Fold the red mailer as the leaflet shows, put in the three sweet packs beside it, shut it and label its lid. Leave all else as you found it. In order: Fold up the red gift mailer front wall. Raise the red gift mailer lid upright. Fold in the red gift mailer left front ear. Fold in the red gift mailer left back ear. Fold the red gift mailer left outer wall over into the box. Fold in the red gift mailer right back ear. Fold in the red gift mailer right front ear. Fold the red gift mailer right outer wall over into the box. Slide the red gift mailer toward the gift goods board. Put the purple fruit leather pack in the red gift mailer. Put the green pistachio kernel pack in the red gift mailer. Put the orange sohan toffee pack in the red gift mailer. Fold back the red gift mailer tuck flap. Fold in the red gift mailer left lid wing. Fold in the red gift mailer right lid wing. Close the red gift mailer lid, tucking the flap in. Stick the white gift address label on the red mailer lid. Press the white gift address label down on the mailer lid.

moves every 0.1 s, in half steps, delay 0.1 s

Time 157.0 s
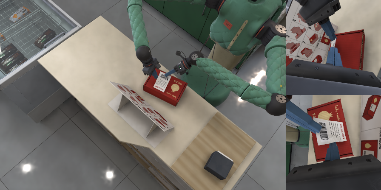C564 R541844445545586476453500412000e507797584 L555839447422558476533571562000e692786380

R502504493495500489500 L513534519
R504502491495500489500 L512534513
R506504492493500489500 L511534510e486526504
R510508491493500489500 L508528506
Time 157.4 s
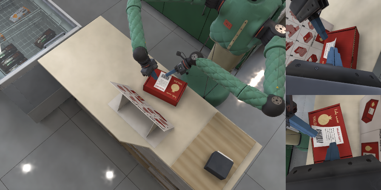C564 R541845443553581473453500412000e507802585 L557846450422558476533571562000e691791380

R516510490496500491500 L503520505
R531518484 L503512503
R543526481e502516467
R541528483e502512468
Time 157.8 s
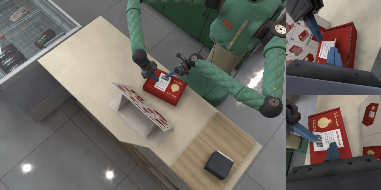C564 R545849440557577470453500412000e507805582 L557851451422558475533571562000e690794380

R528526489e502516477
R515520496e501516481
R506514498 L502498501500500500520
R502508499499500498500
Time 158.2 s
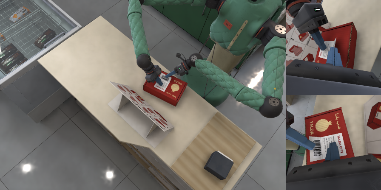C564 R550854438557577470453500412000e507806580 L557851451422558475533571562000e690794380

hold
hold
L504496499
L511492501
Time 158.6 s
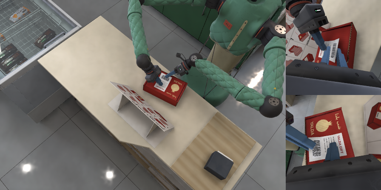C564 R550854438558576470453500412000e507807580 L558851451422558475533571562020e690794380

R504506499 L519486503
L533476500501498498500
L551468491504494491500e533468493
L573462473511490480500e558450491
